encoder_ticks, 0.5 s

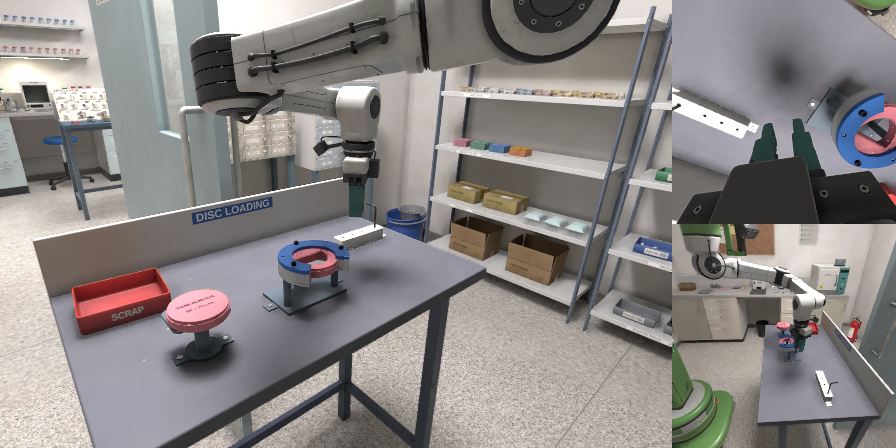R joints -35 80 102 105 -77 -81 70, 726 -137 154, 0 -1 -100, -63 78 -1, 22. Torso joints 569. Base. Camera 123 438 441, 71 -61 -36, -64 -76 2
1646,2953,3204,3237,1173,1124,2843,22,569,0,0,2048

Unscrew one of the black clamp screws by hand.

1517,3023,3277,3374,1165,1185,3468,22,569,0,0,2048
